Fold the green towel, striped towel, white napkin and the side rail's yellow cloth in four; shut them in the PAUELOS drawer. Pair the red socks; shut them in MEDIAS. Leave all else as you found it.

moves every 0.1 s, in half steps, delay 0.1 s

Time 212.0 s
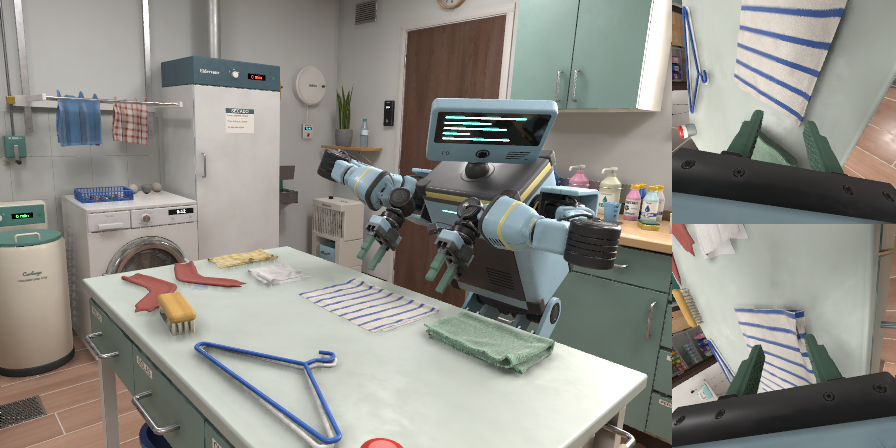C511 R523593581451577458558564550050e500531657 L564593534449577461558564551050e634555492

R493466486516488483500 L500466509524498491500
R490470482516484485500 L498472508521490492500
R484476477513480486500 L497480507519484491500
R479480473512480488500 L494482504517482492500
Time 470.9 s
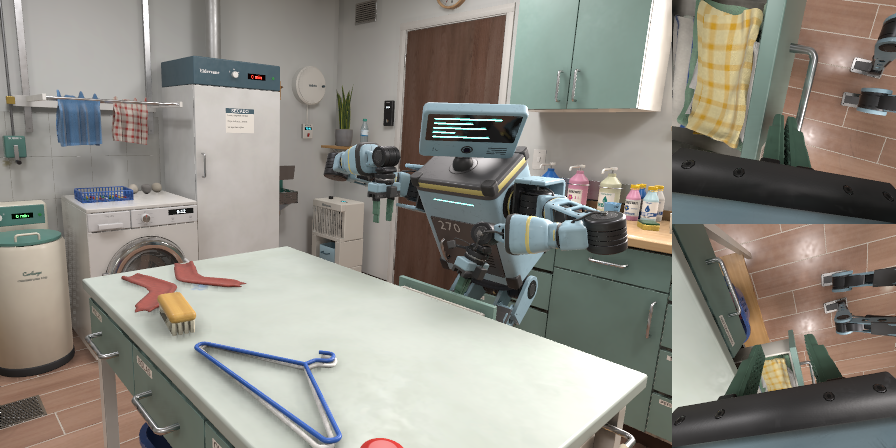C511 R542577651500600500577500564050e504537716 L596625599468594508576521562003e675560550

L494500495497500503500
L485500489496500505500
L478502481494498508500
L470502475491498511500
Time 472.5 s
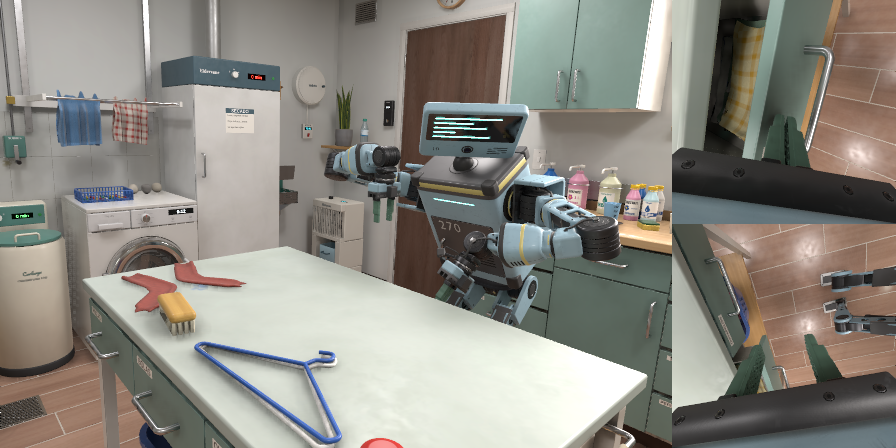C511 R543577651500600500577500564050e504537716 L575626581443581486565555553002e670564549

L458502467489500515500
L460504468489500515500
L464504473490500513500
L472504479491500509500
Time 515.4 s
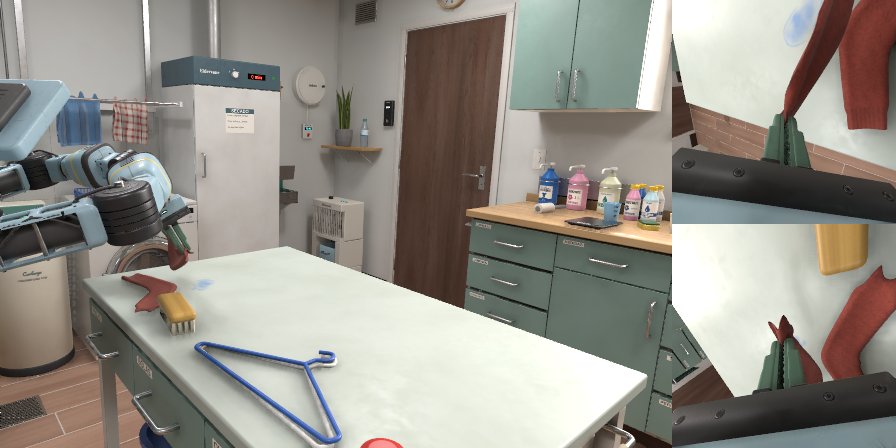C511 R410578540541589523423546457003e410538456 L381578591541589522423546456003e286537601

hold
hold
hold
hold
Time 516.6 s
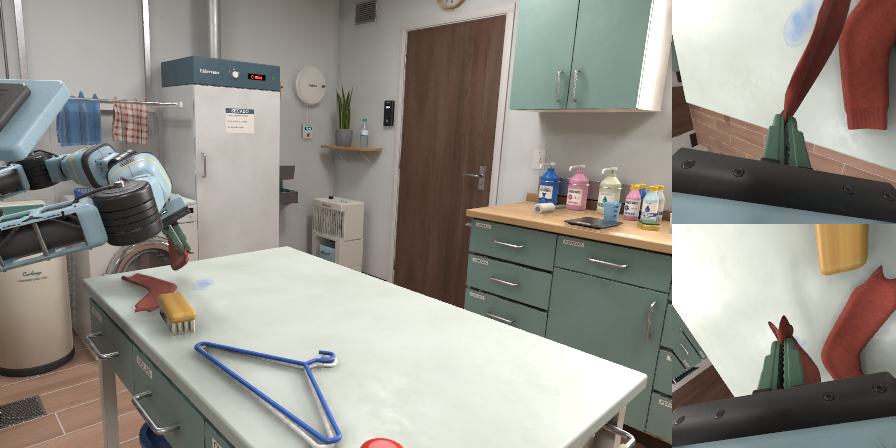C511 R410578540541589523423546457003e410538456 L381578591541589522423546456003e286537601

R503506495504500491500 L503506495504500491500
R502510492508500488500 L503512493508502488500
R502514490509500484500 L504514491509502484500
R504516491510500483500 L504514491510500483500
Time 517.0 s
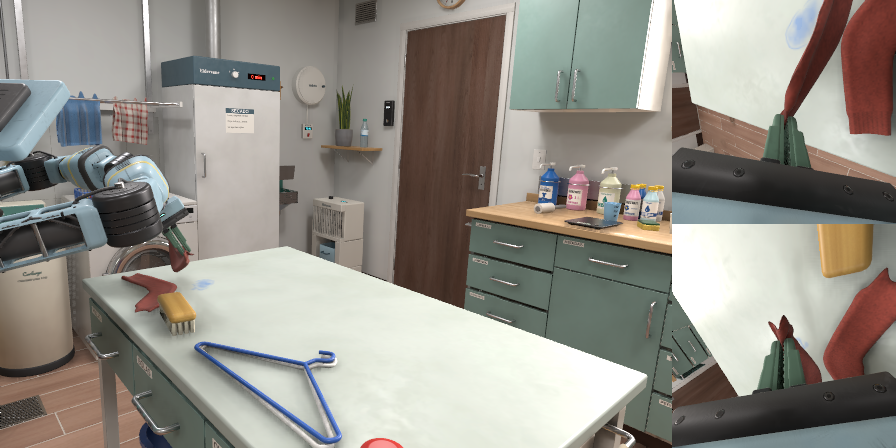C511 R410579539546585526426553459003e411539453 L382580590546585526426553458003e284538602

R503516493510500483500 L503514495510500483500
R501514494510500483500 L502514496510502483500
R500514496509500484500 L500516496510502483500
R499518497507500485500 L499518497509500484500
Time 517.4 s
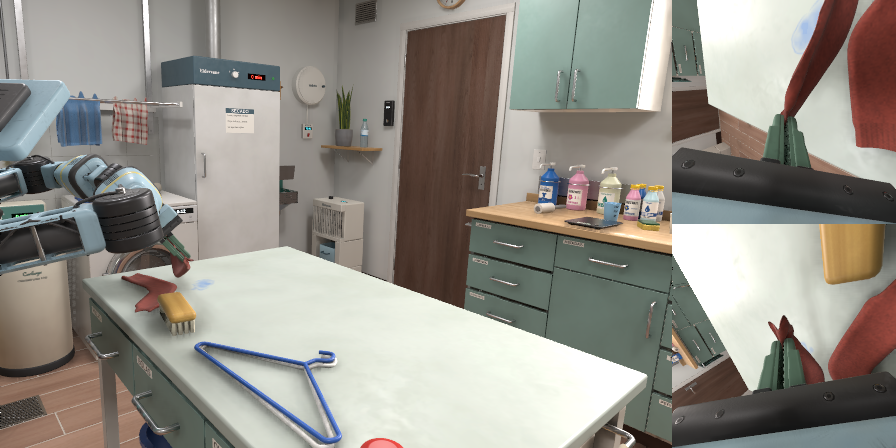C511 R410583538557576532434565463003e412541451 L382583588557576531434565463003e281542604

R497522497506500487500 L498520499509500486500
R495522497507500485500 L496522498508500488500
R493520497508500488500 L493520497506500487500
R487518494506500492500 L488516492504500491500
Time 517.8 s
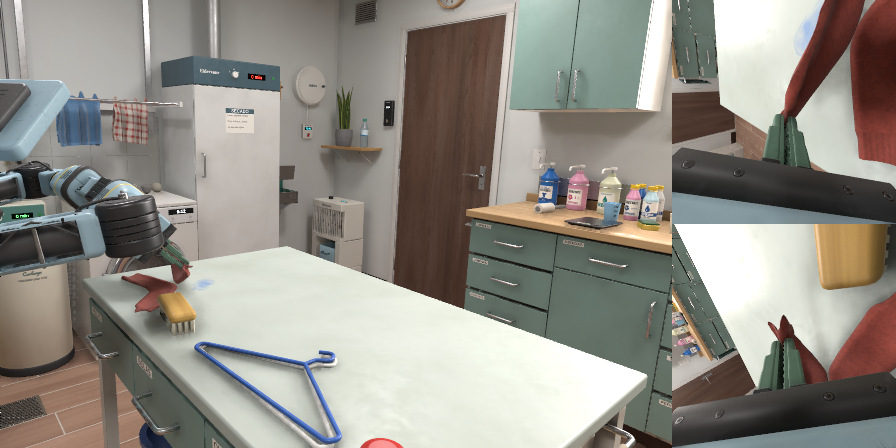C511 R410587537564568536441573467003e412544452 L382587588564568536441573467003e279546606

R484514491503500495500 L483514490503500495500e489504504
R481510489502500496500 L481510489
R479508488 L481508489501500498500
R479510488 L478510490
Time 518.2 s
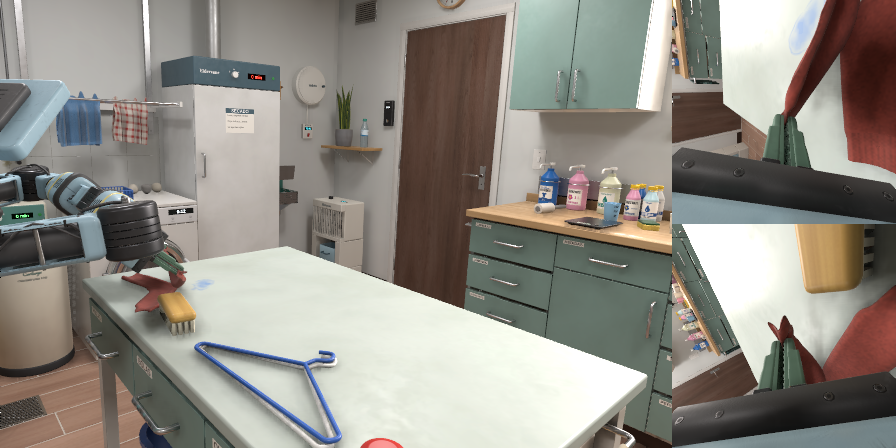C511 R407590535566565538444576468003e413545452 L378590586567565537443576468003e277546606

R481512489 L480512491501500498500
R481514489 L481514489
R483514490 L481516489
R483514490 L482516492
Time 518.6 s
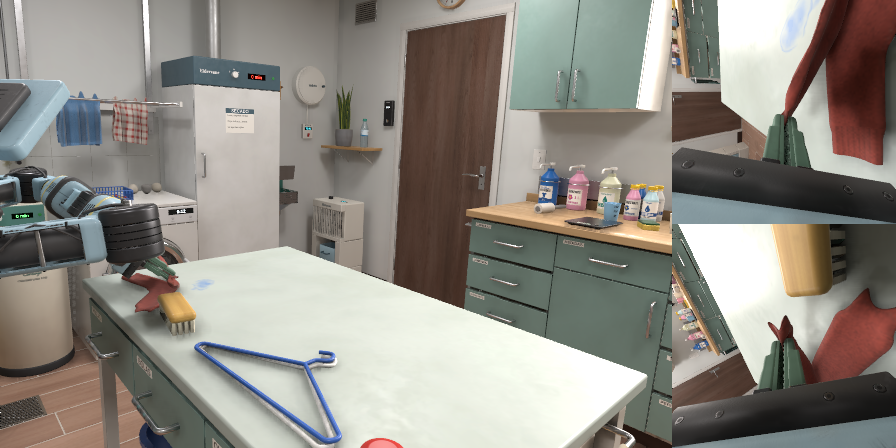C511 R402592533567565538444576469003e412547453 L374592583567564537444577469003e275549607

R483516490 L483516490
R483518490 L483516490
R483518490 L484516491
R484518492e498504508 L485518493
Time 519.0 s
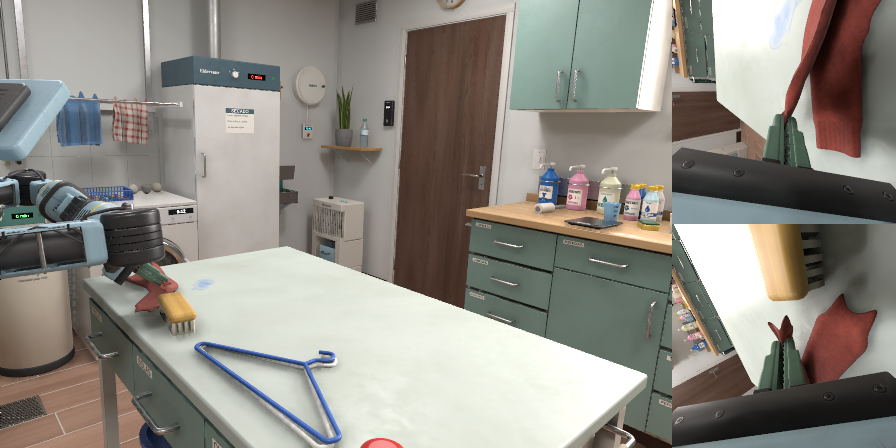C511 R398596530566565538444576469003e412549454 L370596581567564537444577469003e273551608

R485520493e498502508 L486520491
R486520491e495508511 L485520493
R486520491 L486520491
R487522494 L488522492
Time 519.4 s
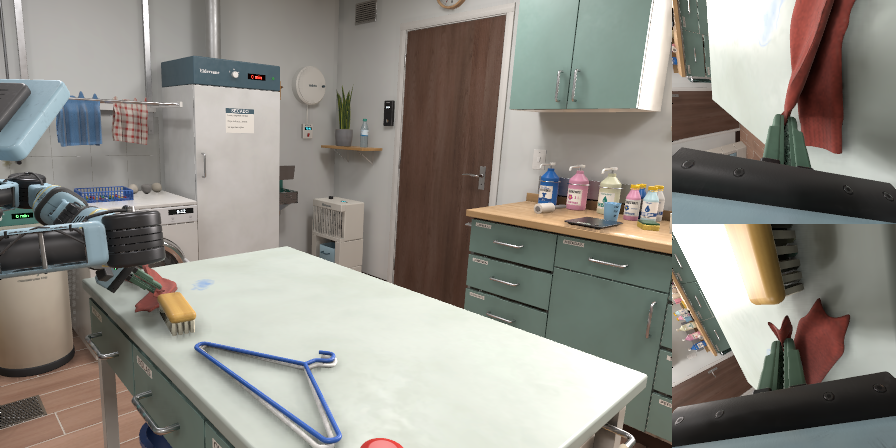C511 R395600529567565537444576469003e412550456 L367600579567564537444577469003e272553608

R489522495 L489524495
R494518495501500498500 L491518496
R495512496 L495512497
R496506498 L498506499
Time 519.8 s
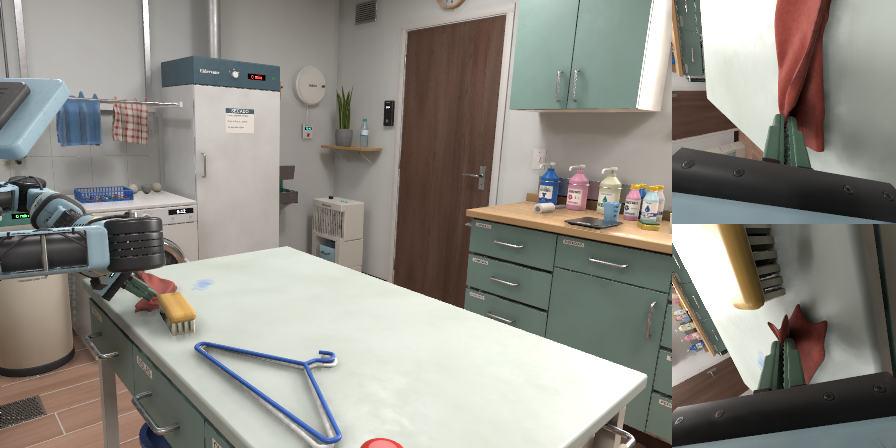C511 R393604528567564538444577469003e412553457 L364604578567564537444577469003e272556609

R500502500
hold
hold
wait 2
R502498501500500500519 L502498501500500500519
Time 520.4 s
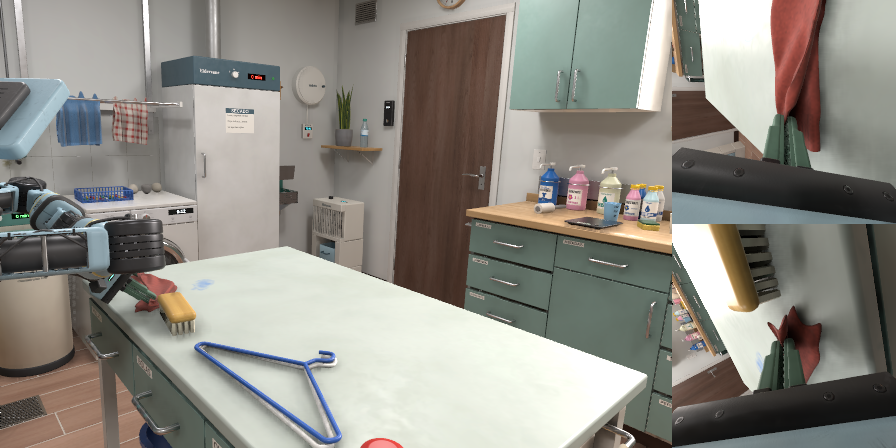C511 R392605527567564538444577469003e412553457 L364605578567564537444577469003e272556609

R502496501 L502496501
R504494502 L504496502
R504496502 L504494502
R500496500 L500494500
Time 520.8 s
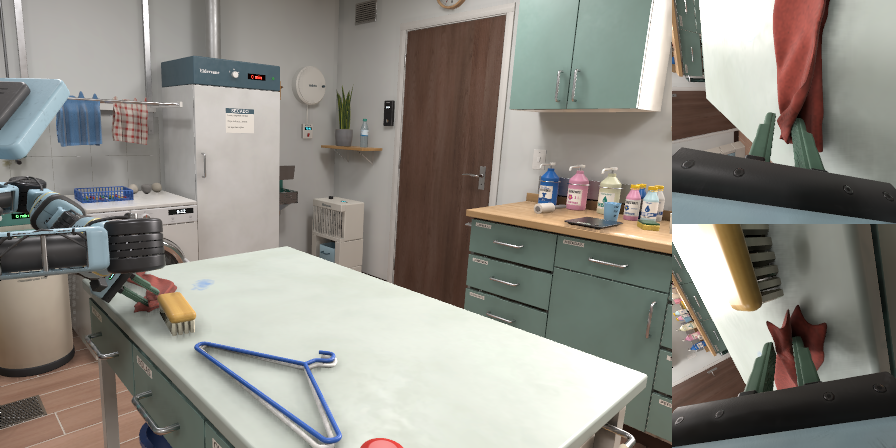C511 R393604528567564538444577469022e412553457 L365604578567564537444577468022e272555608

R495494497 L495494496
R491490496e497486505 L492490494
R487484494e496474509 L487484494e496486500
R483476490e493460510 L482478492e494480499
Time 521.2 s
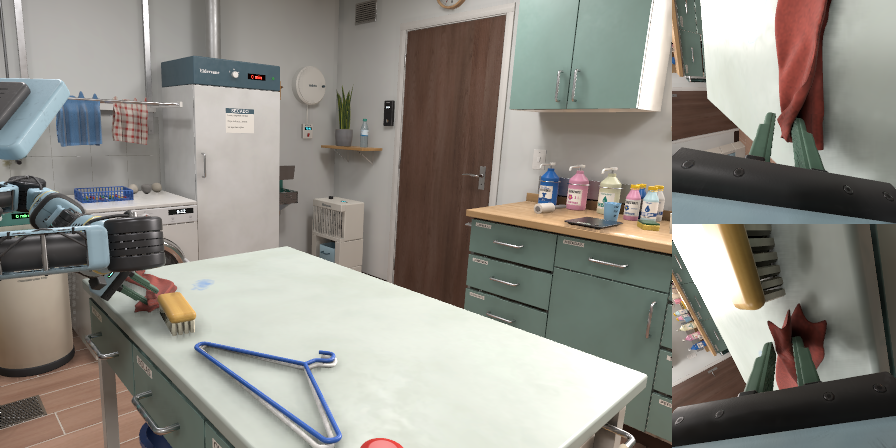C511 R392603527567564538444577469022e411550458 L364602578567564537444577469022e271554609

R479468488500500500518e491452511 L479468488500500500518
R475462486e488448508 L475460486
R474454486e483436508 L474452486
R474448484e478432505 L474452486
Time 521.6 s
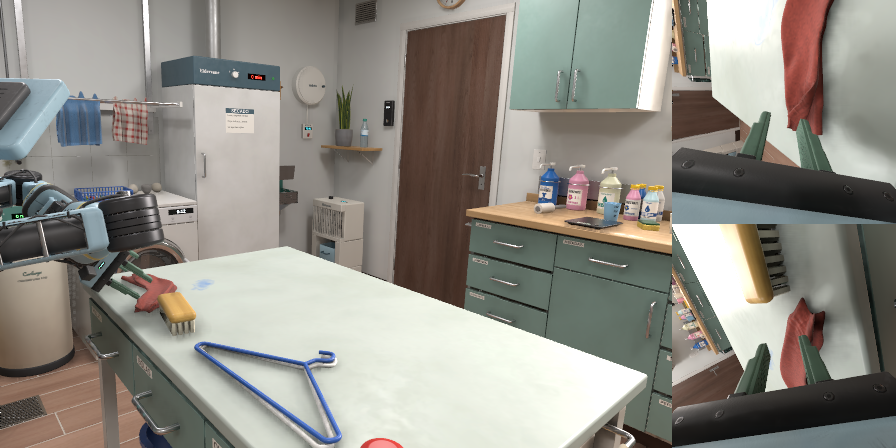C511 R387595524567564538444577469040e409538459 L359595575567564537444577469040e268549609

R477448487e478428499 L479450488
R486472491e485458500 L485472493
Re493486501
hold
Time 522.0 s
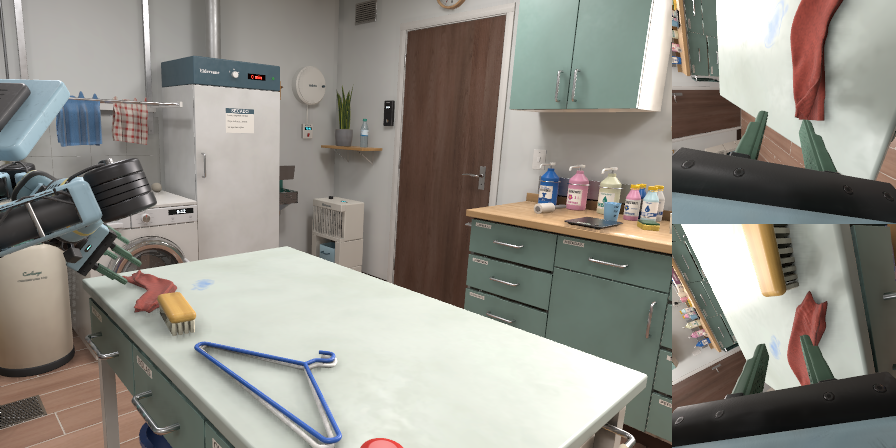C511 R383587522567564538444577469040e406529459 L355587573567564537444577469040e267545609

hold
hold
hold
R504498506497496503520 L497498501
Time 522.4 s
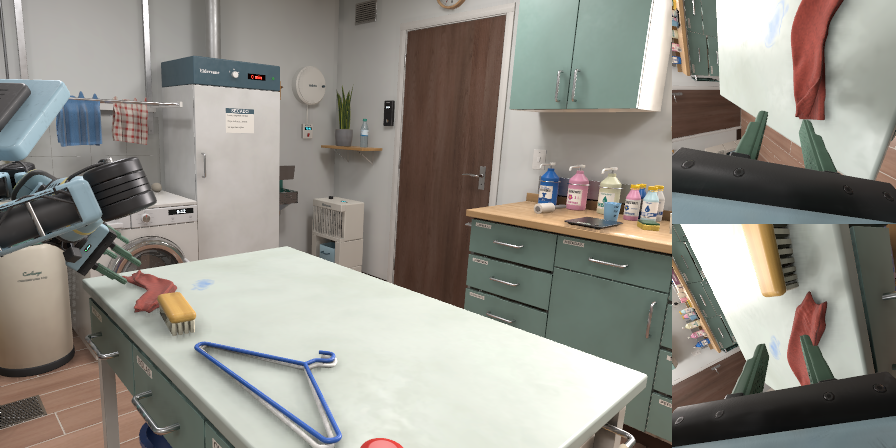C511 R383587522567564538444577469040e406528459 L355587573567564537444577469040e266545609

R505496513493488506500 L496496505499498502500
R506492520489480510500 L492492507498498504500
R505492527485476513500 L489490510498498504500
R506492529485474513500 L489490510498496504500
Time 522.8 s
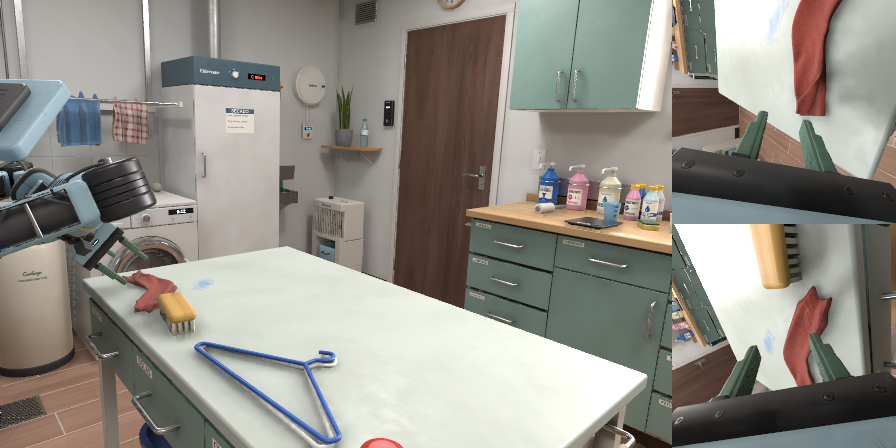C511 R384585526557571540444570456060e408528454 L353585574565566537443575467040e264544609

R504494528485472513500 L488490512497496503500
R505494527485472513500 L489490510497496503500
R504496526485474513500 L487492509498496504500
R504496526485474513500e502500490 L489492510498498504500
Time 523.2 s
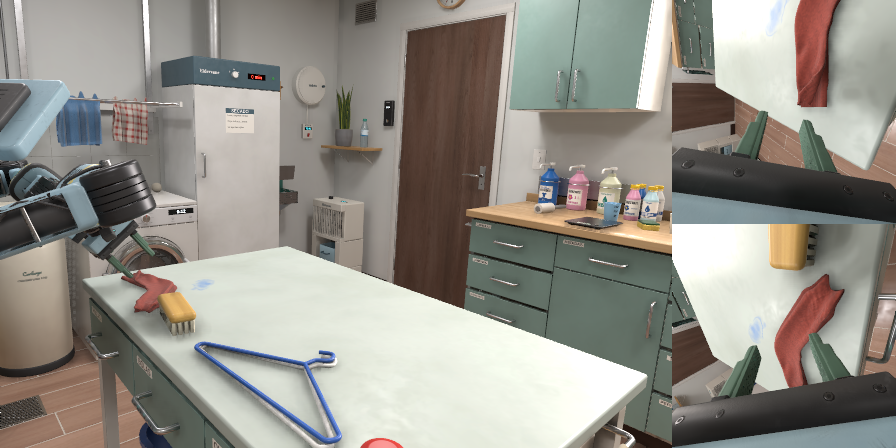C511 R385584532542581542449559437060e409529450 L351583576563568538442573464040e262542609

R502498525485472513500e501498494 L489492510498498504500
R500498524485472513500 L489490510498496504500
R501500522485472513500 L489490510498496504500
R501502522485472513500 L489492510498496504500
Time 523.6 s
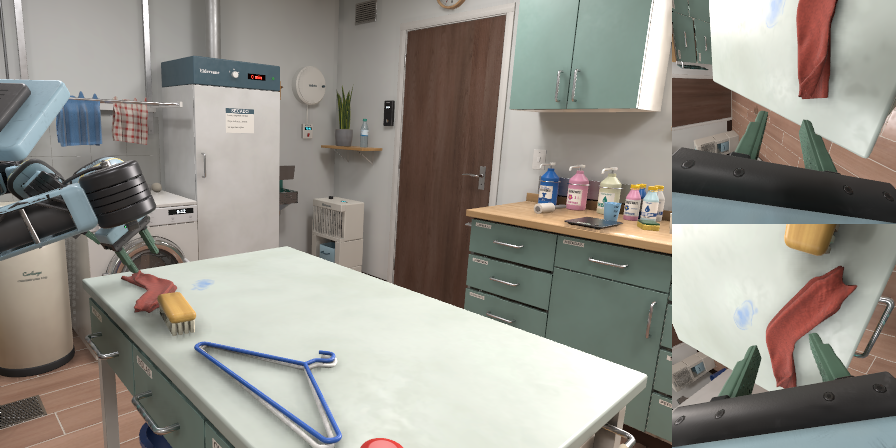C511 R386584538525589539458546422060e409530450 L348581579560570538441571462040e259541609

R498500523485474513510 L490492508498498504500
R498502523487472509500 L488492508498498504500
R498504523487470505500 L488492508497496503500
R498506523486470502500 L488492508497496503500
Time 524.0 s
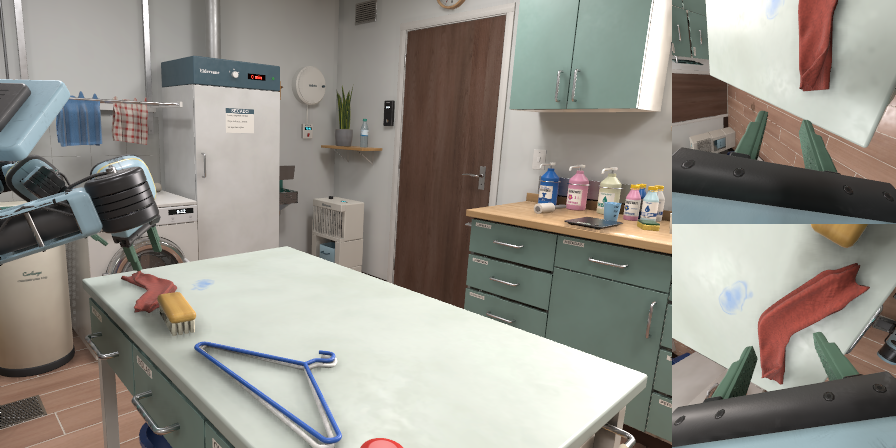C511 R386584542511594533474535410070e409532454 L346580580557572538440569459040e256540609

R497508525485470500500 L489492510498498504500
R498512528485470500500 L489492510497498505500
R498512528487470500500 L488492508
R497514525487470499500 L488492508498496504500
